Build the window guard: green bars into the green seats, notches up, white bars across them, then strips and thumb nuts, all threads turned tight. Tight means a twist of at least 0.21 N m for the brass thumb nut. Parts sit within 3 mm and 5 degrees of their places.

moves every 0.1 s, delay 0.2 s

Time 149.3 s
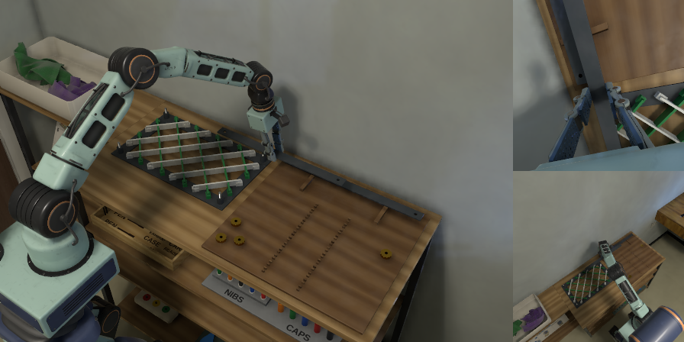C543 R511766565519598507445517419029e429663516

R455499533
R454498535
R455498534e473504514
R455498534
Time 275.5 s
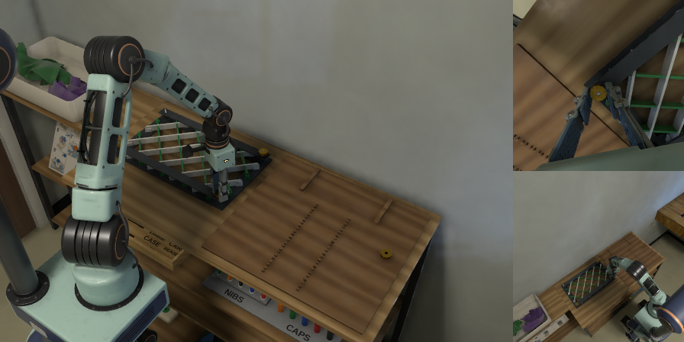C543 R475775527499600500470500595028e430641486

R499499500500555500500e481508510
R499499501500554501500
R499499501500555501500
R499499501500555501500
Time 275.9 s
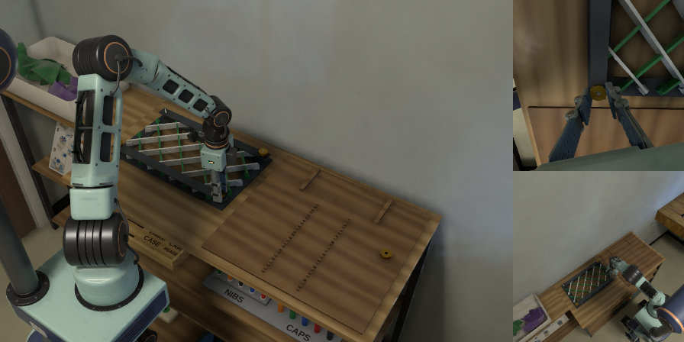C543 R475775526499600500550500587028e422645490

R499499501500554500500
R499499501499555501500e480514512
R499499502499555501500
R500499502500555501500
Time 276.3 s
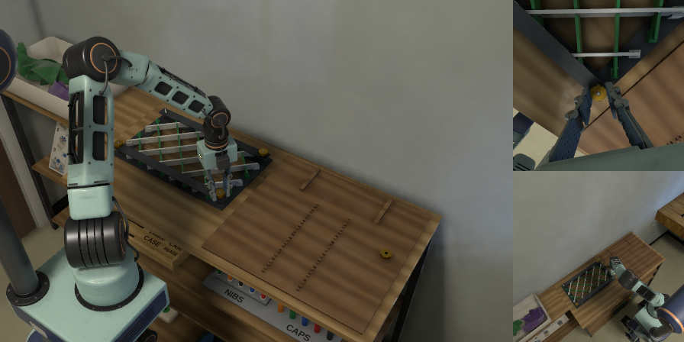C543 R475775526499600500597501523028e415649494

R500499502500551500500
R500499502500533500500
R500499502500507500510
R500499502500480500500
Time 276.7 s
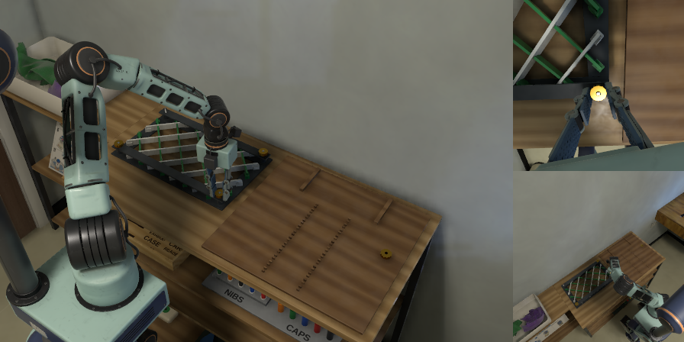C543 R475775526499600500589501455028e409654498

R500500501500458500500
R501501498500449500500e514488492
R500500499500448500500
R500500500500448499500
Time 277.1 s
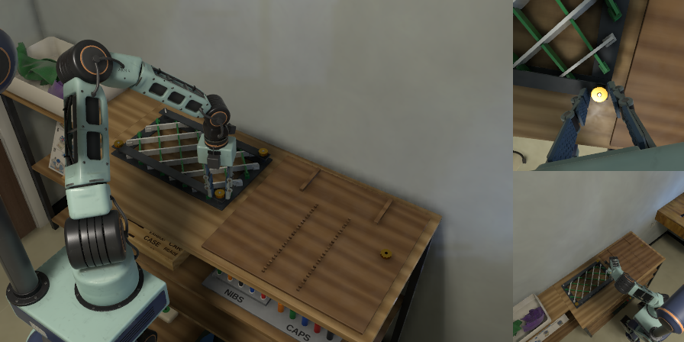C543 R475775527499600500600501503038e413651496

R500500499501449499500
R500500499501447500500
R500500500500448500500
R501500501500448500500
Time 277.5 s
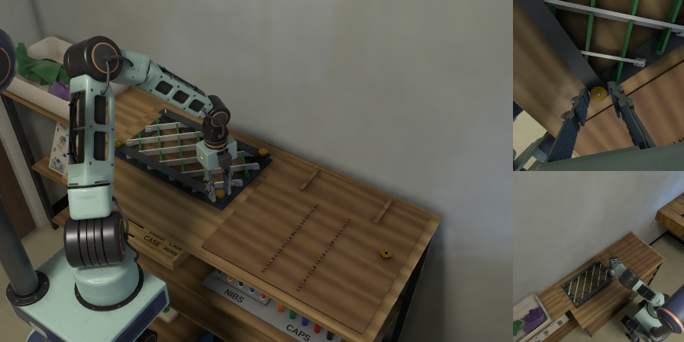C543 R475775526499600500568500573038e420645491

R500500500500449500500
R500500500500449500500e513494492
R501500499500449500500
R501500500501449500500
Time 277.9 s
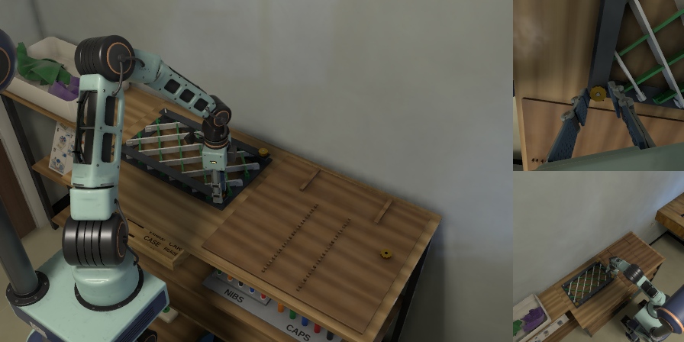C543 R475775527499600500496500600038e427642487

R500500500501449500500
R499500500500449500500
R500500500500448499500
R501500500500448499500
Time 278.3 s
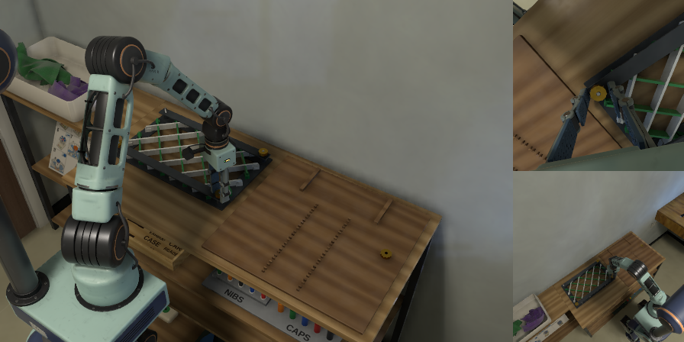C543 R475774527499600500427499569038e434640483

R500500499500448500500
R500500500500448500500e513498493
R500500500500449500500
R499500500500448500500
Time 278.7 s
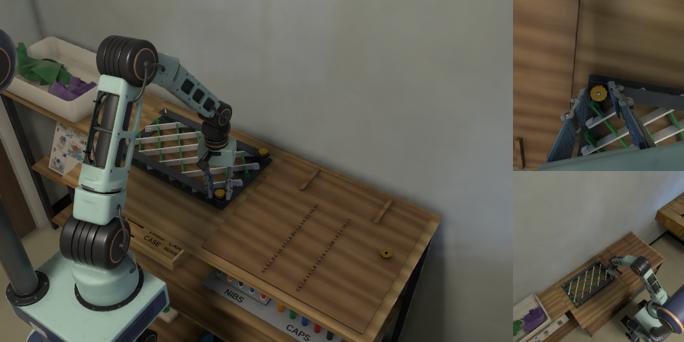C543 R475774527499600500400499497038e440639480

R500500500501448500500
R500501500501449500500
R500501500500448500500
R500500500500448500500e511501494
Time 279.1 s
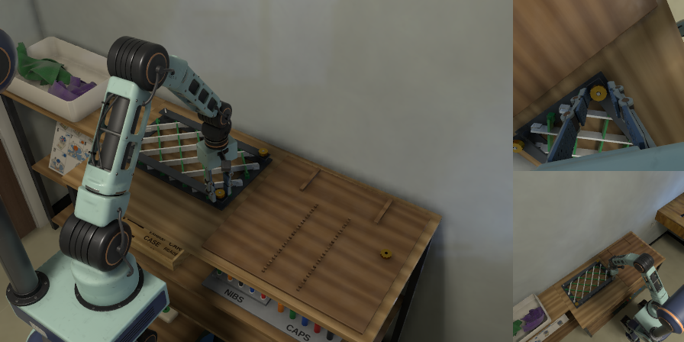C543 R475775527499600500431500427038e447639476

R500500499500448500500
R500500499501448500500
R501501500501452500500
R501501500500470500500
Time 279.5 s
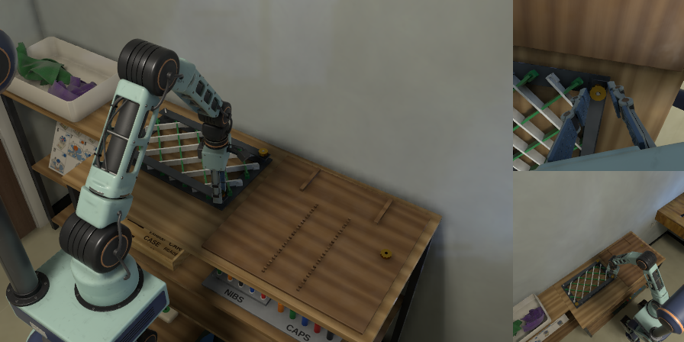C543 R475774527499600500502500400038e452639473

R501501501500489500500
hold
hold
R500501500500522500462
